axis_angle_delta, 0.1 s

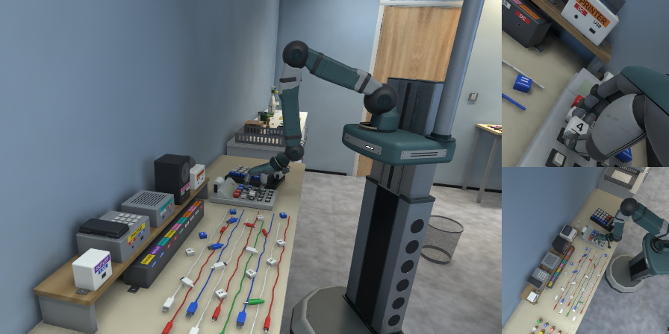R 468 -170 861, 22 -3 -98, 85 -49 20, 19, tips 15 28 124, 24 61 125, 7 62 125. Base. Camera 846 963 1373, -29 -90 -32, -96 29 5

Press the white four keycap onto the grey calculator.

position: 0.0 0.0 -0.6; rotation: 0.58 -0.38 -0.72 1.3; gripper: 0.4; thumb: 0.1 1.0 -0.3; index: -0.1 -0.4 -0.1; middle: 0.0 -0.4 -0.2
base: 0.0 0.0 0.0
